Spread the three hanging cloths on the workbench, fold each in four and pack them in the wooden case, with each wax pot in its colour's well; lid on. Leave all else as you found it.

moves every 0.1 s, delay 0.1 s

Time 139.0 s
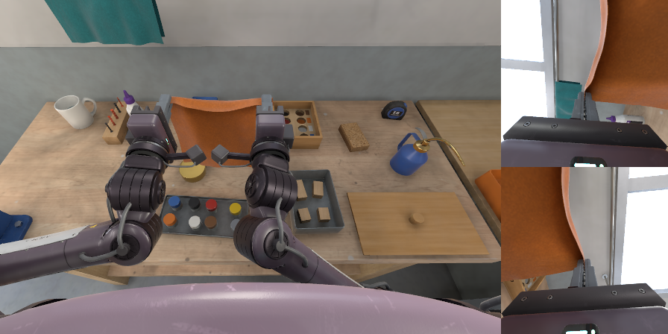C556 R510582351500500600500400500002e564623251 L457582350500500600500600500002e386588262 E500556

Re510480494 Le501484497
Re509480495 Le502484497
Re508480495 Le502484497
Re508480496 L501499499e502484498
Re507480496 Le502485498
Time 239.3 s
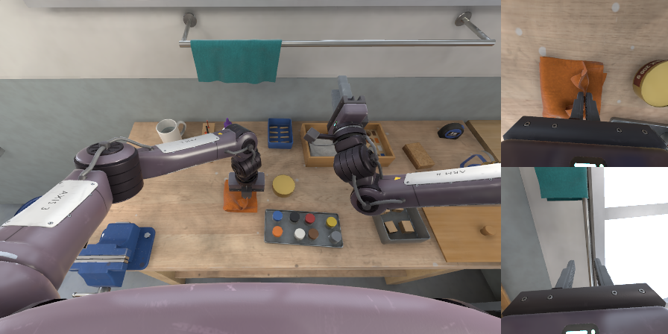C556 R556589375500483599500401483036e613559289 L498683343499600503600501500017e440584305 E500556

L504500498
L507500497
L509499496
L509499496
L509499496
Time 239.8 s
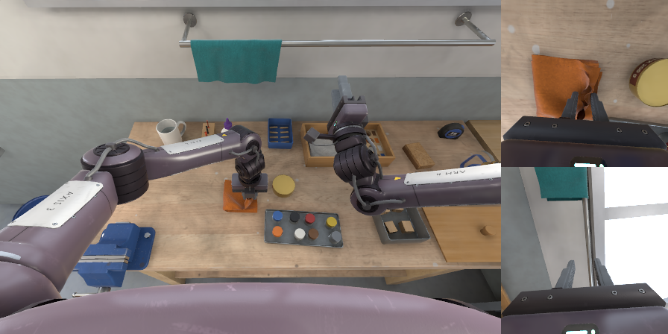C556 R556589375500483599500401483036e613559289 L502683343499600503600501500024e443585305 E500556

L509499497
L509499497
L509499496
L508500496
L509500496e510498500
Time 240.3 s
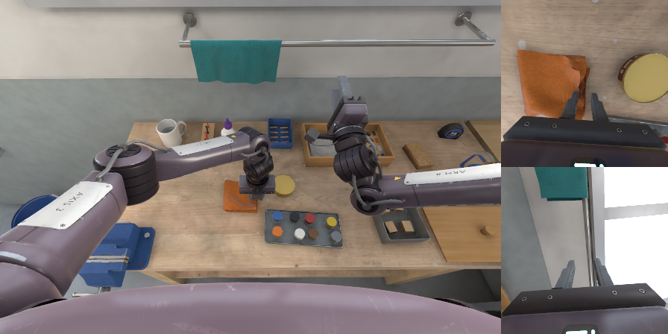C556 R556589375500483599500401483036e613559289 L507683341499600503600501500024e448585305 E500556

L508499497e511497501
L507498498
L505497498
L502494499
L500484500
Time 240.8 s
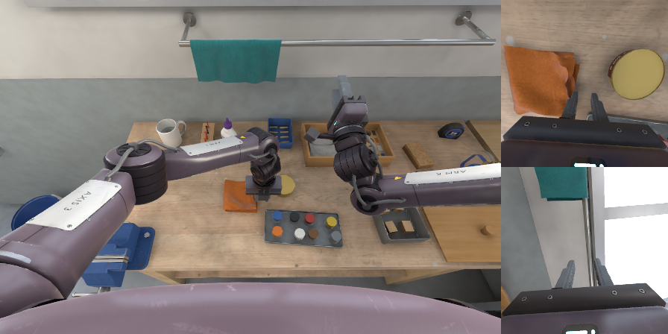C556 R556589375500483599500401483036e613559289 L511682341499600503600501500024e451584305 E500556

L496475500
L485473501
L475475502
L467483502
L461491503
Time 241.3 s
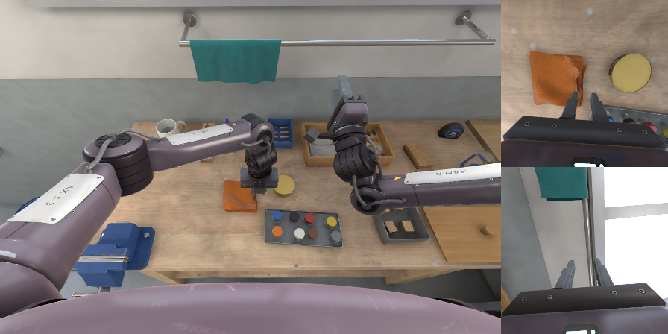C556 R556589375500483599500401483036e613559289 L504670342500600504600500500024e439580307 E500556

L459499503e469495498
L462503503
L472503502
L484502500
L493501499
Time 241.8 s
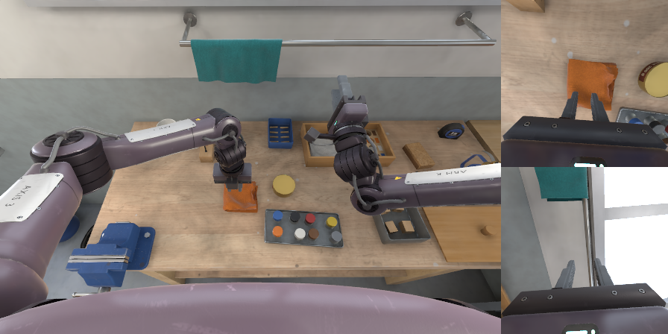C556 R556589375500483599500401483036e614559288 L486670344500600503600500500024e426578305 E500556

hold
hold
hold
L497502500500500499519
L494504500500500498500
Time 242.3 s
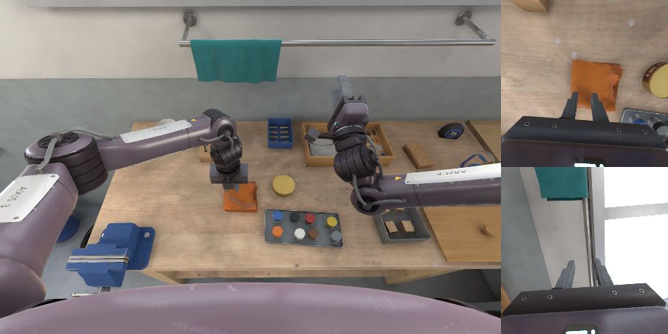C556 R556589375500483599500401483036e613559288 L485670344500600503600500500024e425579305 E500556

L492507501500500498500
L491509501501501497500
L492511501501501497500
L494512500500500497500
L497513500500500497500
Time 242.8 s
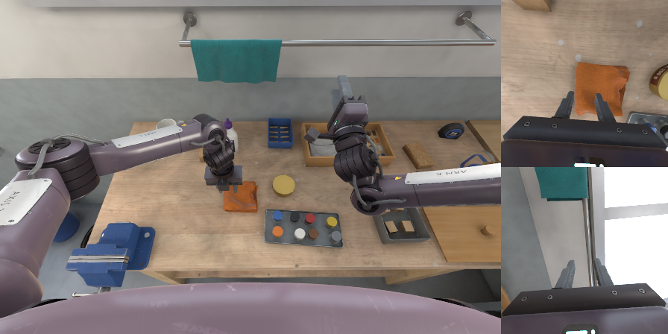C556 R556589375500483599500401483036e614559289 L482676345504600504600496499043e421581303 E500556

L498514500500500498500
L498514499
L499514499
L499511499
L500507499
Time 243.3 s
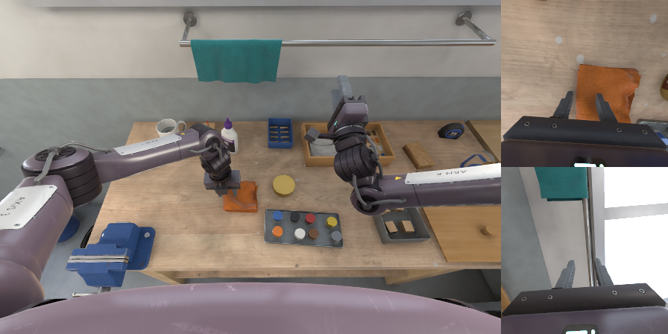C556 R556589375500483599500401483036e614559288 L481684345507600503600493499043e422584302 E500556

L499503499
hold
L499502499500500499500
hold
L499502499500500499495
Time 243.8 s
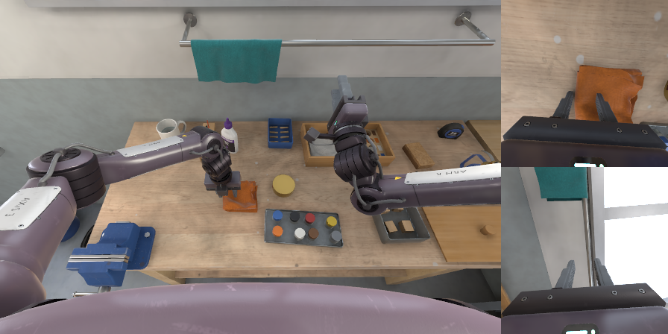C556 R556589375500483599500401483036e613559289 L481684346506600503600494499043e423584302 E500556

hold
L500502499
hold
hold
L502502499501500498495
hold
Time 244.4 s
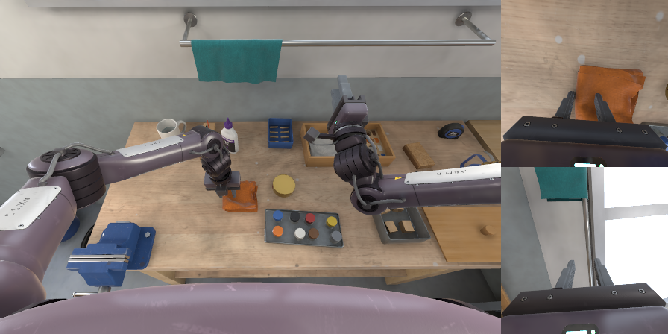C556 R556589375500483599500401483036e614559289 L480684346506600503600494500035e423584302 E500556

L503502499500500499495
L504502499500500499500
L505502499500500498495
hold
L502502498501500498495
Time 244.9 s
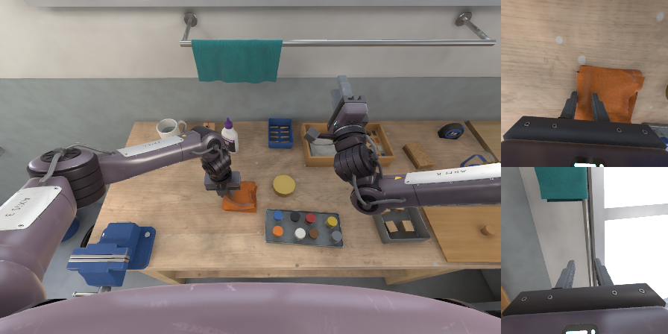C556 R556589375500483599500401483036e614559289 L480685346506600503600494500027e423584302 E500556

hold
L501502498500500499495
hold
L502502498500500500495
hold
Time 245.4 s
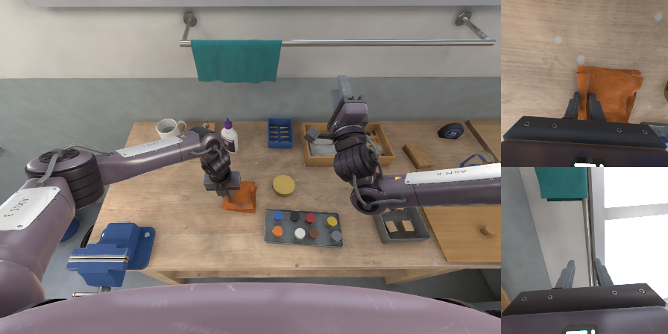C556 R556589375500483599500401483036e614559289 L481684346507600504600493500014e423584302 E500556

L499502498500500500496
hold
L498502498500500500497
hold
L499502498500500500497
L500502498
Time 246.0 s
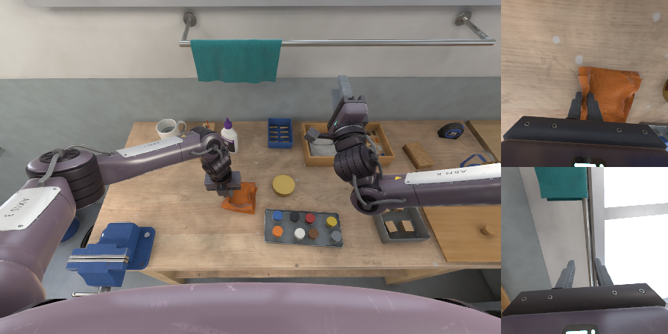C556 R556589375500483599500401483036e613559289 L481684346507600504600493500010e422584302 E500556

L501502498
L501502498
L502502498
L502502498
L502502498
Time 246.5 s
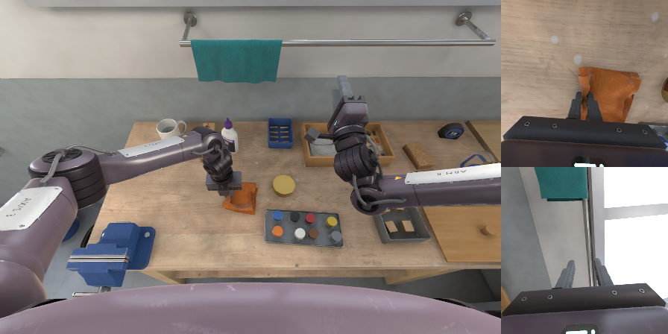C556 R556589375500483599500401483036e614559289 L482684346507600504600493499010e423585302 E500556

L502502498
L502502498
L502502498
L502502498
L502502498
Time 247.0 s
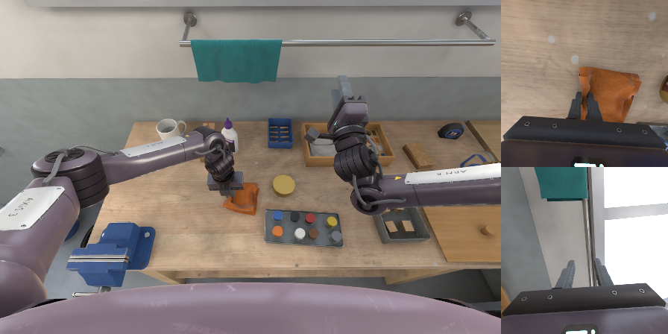C556 R556589375500483599500401483036e614559289 L483684346507600504600493499010e424585302 E500556

L502502498
L502502498
L502502498
L502502498e505499502
L502502498e505499502
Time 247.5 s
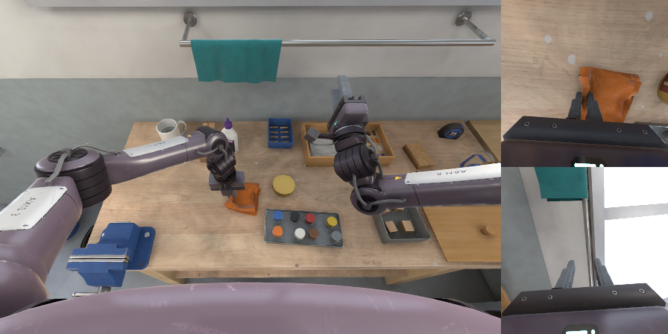C556 R556589375500483599500401483036e614559289 L485684346507600504600493499010e425585303 E500556

L502503498e505500501
hold
L501502498
hold
hold
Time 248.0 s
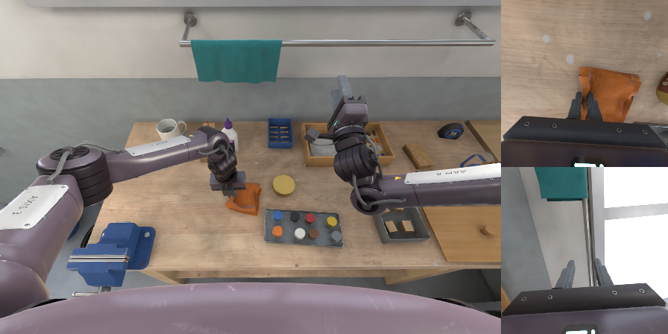C556 R556589375500483599500401483036e613559289 L485685346507600504600493500010e426584303 E500556

hold
L500503498500500500497
L500502498500500500497
L501498498
L501493498500500500497
L502486498501500500497
L503480499501500500497
L504478499502500499497
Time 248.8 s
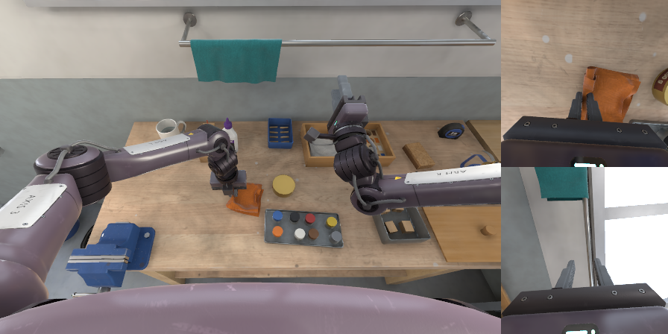C556 R556589375500483599500401483036e613559288 L486681345507600504600493499009e425583303 E500556

L504479499502500500497
L504480499
L505480500501500500500
L504484500
L503489499
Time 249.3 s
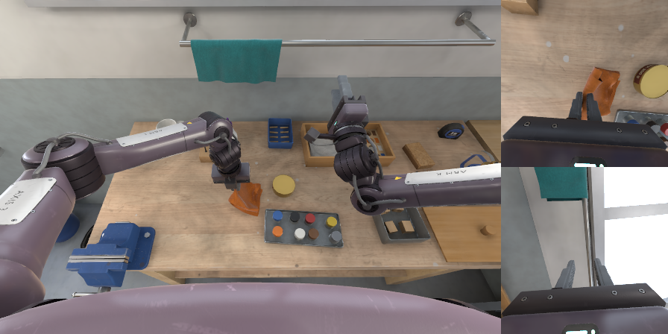C556 R556589375500483599500401483036e613559289 L489670346507600507600493499008e423579304 E500556

L501493499
hold
hold
hold
hold
L503494499502499500500
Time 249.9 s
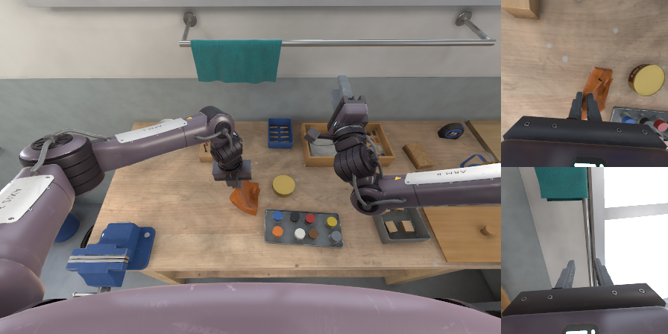C556 R556589375500483599500401483036e613559289 L490667346507600507600493499008e424579305 E500556

L506486499503499500500
L509478500503500500500e503490505
L512473501504499500500e505488506
L514471502506499500500e506489506
L514471503508500500500e506489506
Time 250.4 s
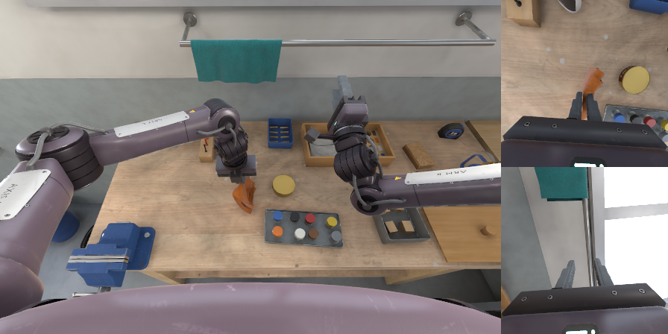C556 R556589375500483599500401483036e613559288 L495657347507599513600493501008e425574307 E500556

L514471507509499500500
L513472511510499500500
L514475515512499500500
L515479519513499500500
L513486518510499500500
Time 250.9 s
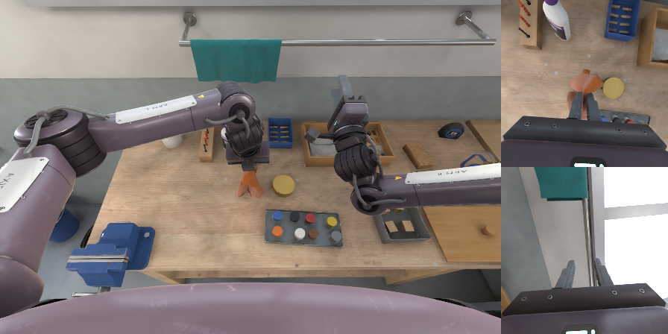C556 R556588375500483599500401483036e613558288 L503642353506594533600493501008e429568310 E500556

L508491514507500500500
L503495507504500500500
hold
hold
hold
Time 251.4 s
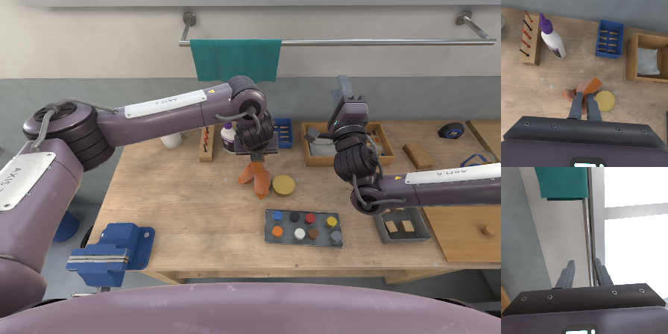C556 R556589375500483599500401483036e613558288 L506639359506591541600493501008e431567310 E500556

hold
hold
hold
hold
hold
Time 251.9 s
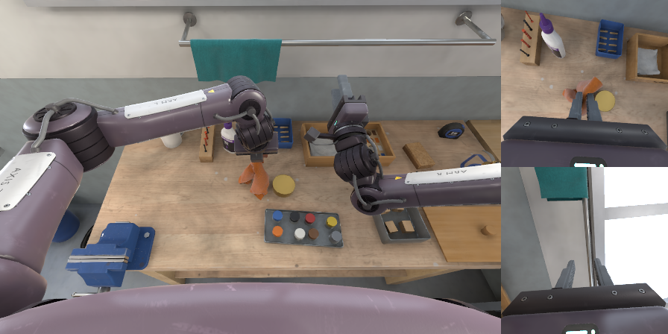C556 R556589375500483599500401483036e613558288 L506639359506591541600493501008e431567310 E500556

hold
hold
hold
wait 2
L496493497501501500500
L492487495501502501500
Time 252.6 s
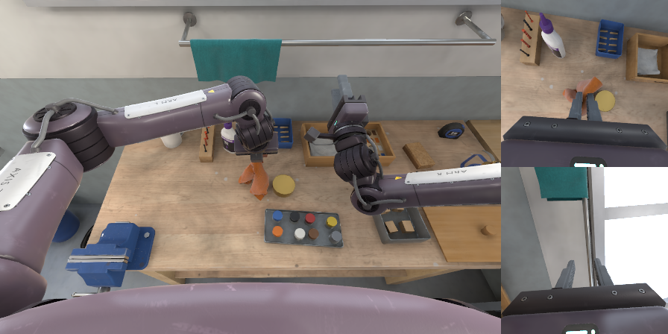C556 R556589375500483599500401483036e613558288 L506638358506591541600493500008e430567310 E500556

L487481493502502502500e492486501
L483478490502502503500e490475502
L480480486502503504500e488470501
L478484484502504504500e485469499
L477489482501504502500e479476496
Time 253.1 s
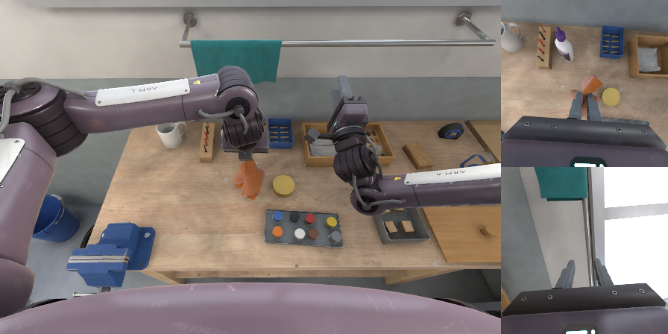C556 R556589375500483599500401483036e613559289 L497629353503589545600499494008e423554311 E500556

L475493481501503500500e475480492
L476495480501502500500e477483491
Re498499502 L476495479501503500500e476489489
L478497478501503500500
L478498477500503500500
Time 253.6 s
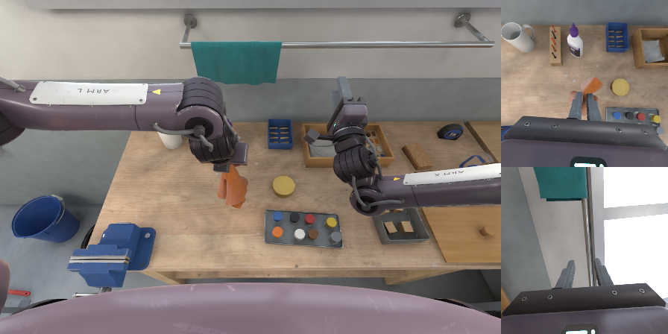C556 R556589375500483599500401483036e613558289 L485626342506589546599500489008e410547305 E500556

L480497477501502500500
L481500475501502500500
L483501474500503500500
L485503474
L488503478500502500500
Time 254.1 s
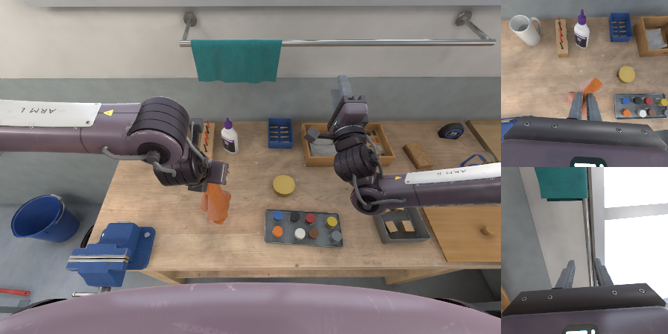C556 R556589375500483599500401483036e614558289 L475626329508588546599500484008e398548298 E500556

L492502484e491499494
L496501492
hold
L500500499
hold
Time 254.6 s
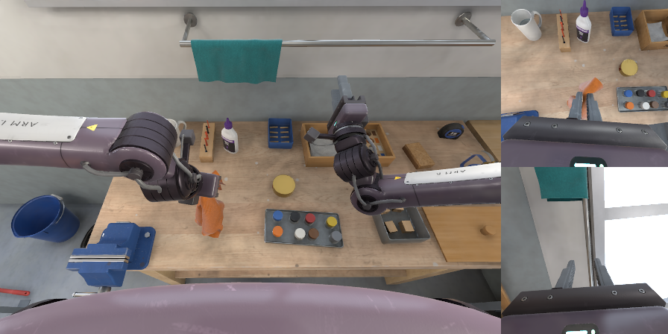C556 R556589375500483599500401483036e613558289 L473627325509588546598500483008e396548295 E500556

hold
hold
hold
hold
hold
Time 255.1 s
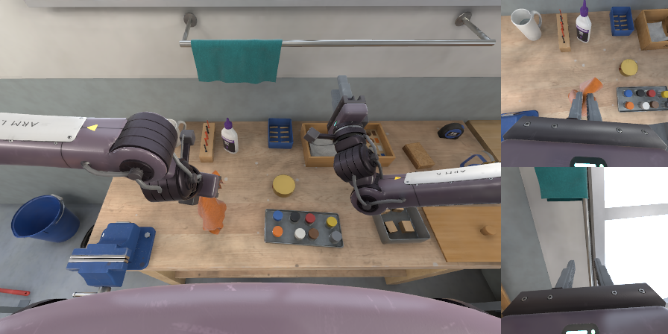C556 R556589375500483599500401483036e613558289 L473627325508588546598500483008e396548296 E500556

hold
hold
hold
hold
hold
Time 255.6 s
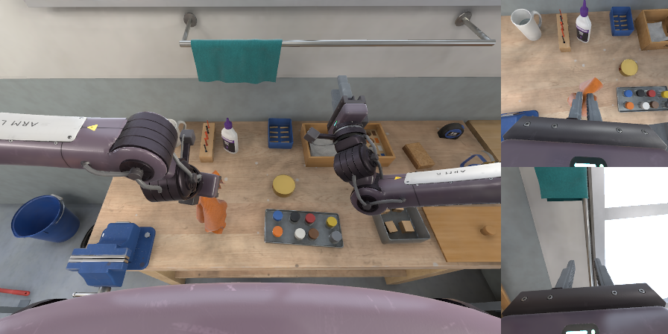C556 R556589375500483599500401483036e613558289 L473627325508588546598500483008e396548296 E500556

hold
hold
hold
hold
hold
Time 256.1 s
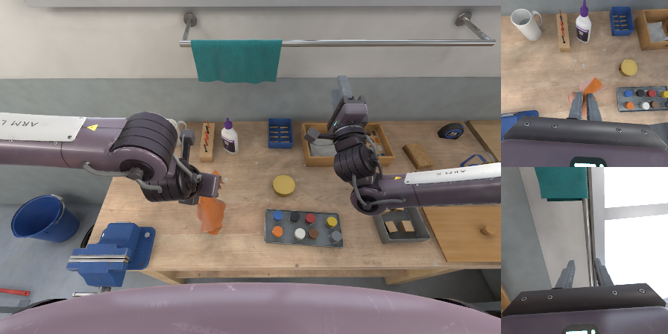C556 R556589375500483599500401483036e613558289 L473627325508588546598500483008e396548296 E500556

hold
hold
hold
hold
hold
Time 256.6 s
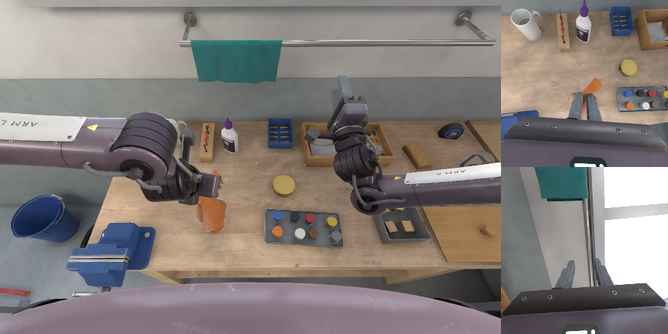C556 R556589375500483599500401483036e613558289 L473627325508588546598500483008e396548296 E500556

hold
hold
hold
hold
hold
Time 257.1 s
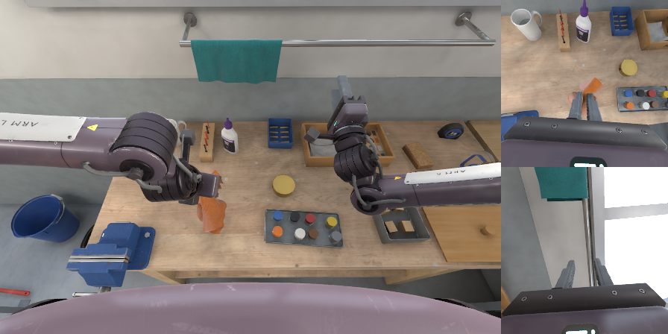C556 R556589375500483599500401483036e613558289 L473627325508588546598500483008e396548296 E500556

hold
hold
hold
hold
hold
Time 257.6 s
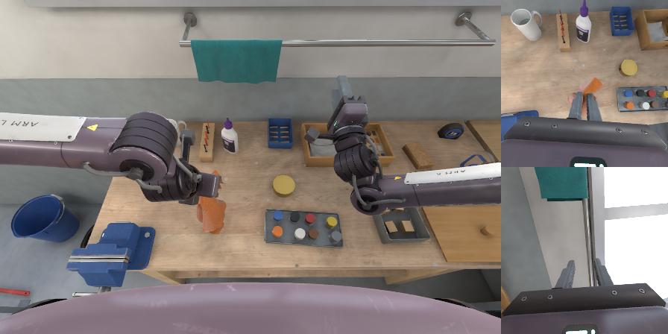C556 R556589375500483599500401483036e613558289 L473627325508588546598500483008e396548296 E500556

hold
hold
hold
hold
L499504496500501500500
L498511494499501500500
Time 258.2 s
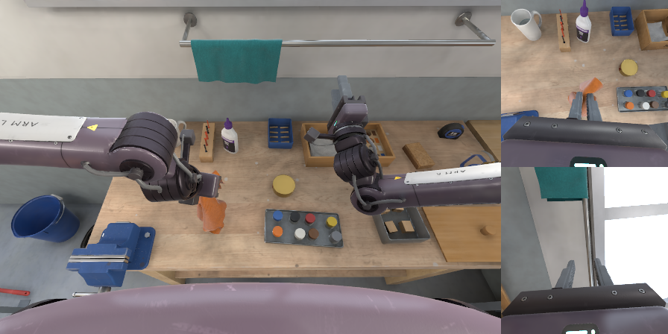C556 R556589375500483599500401483036e613558289 L473627325509588546598500483008e396548295 E500556

L497518494498502501500
L497523496498503501500
L499525503497503501500
L501523510496503501500
L502521513496503500500
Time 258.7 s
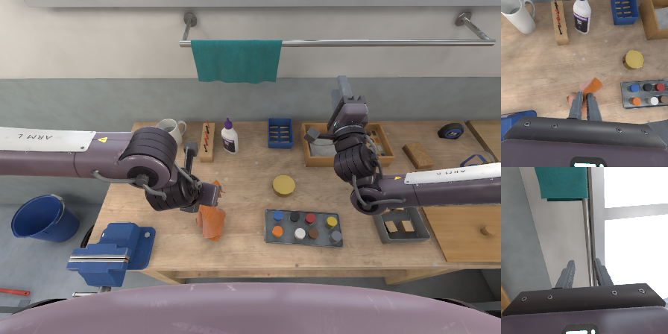C556 R556589375500483599500401483036e614558289 L472640326509591541597501477008e395555295 E500556

L502519515496502500500
L502518516496501501500e509504508
L503518516496501501500e512503510
L503518518496501501500
L502518518496502501500
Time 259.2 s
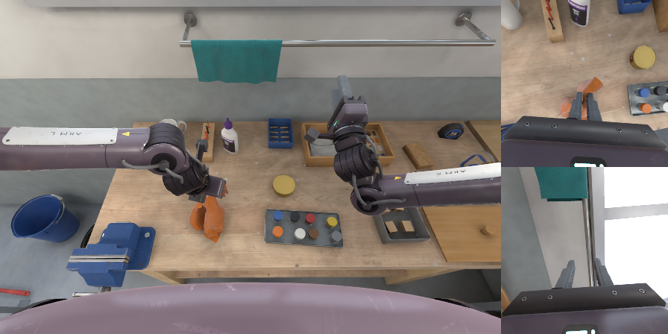C556 R556589375500483599500401483036e613558289 L473651335508594533597500475008e399558298 E500556

L503516518496502501500
L503516517496501501500
L503516518496501501500
L503516518496501501500
L503516518496500501500
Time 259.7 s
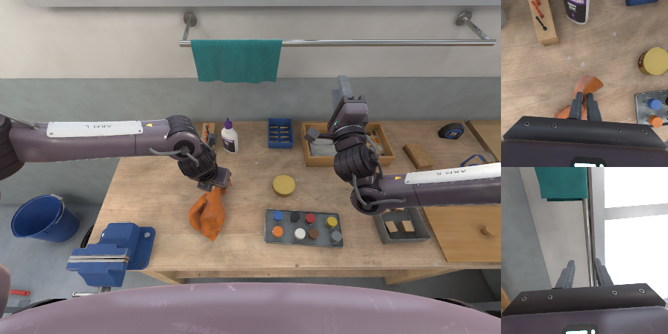C556 R556589375500483599500401483036e614558289 L475660345507596526596500472008e408562303 E500556

L503516519496500501500
L503516519496500501500
L503516518496500501500e525505510
L503515518496500501500
L503516519496500502500
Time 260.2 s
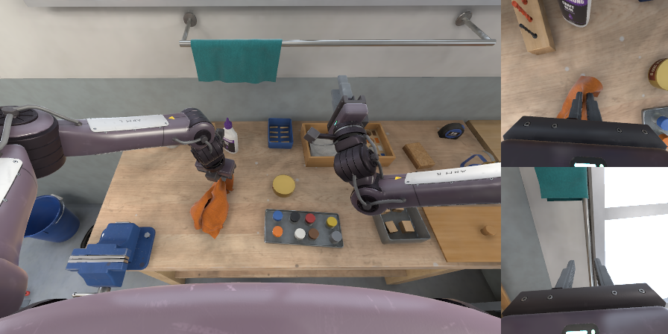C556 R556589375500483599500401483036e613558289 L477669356505598517596500472008e420566308 E500556

L503517518496500502500
L502517516496500501500
L501513513
L500509508499500500500
L499504504499500500500
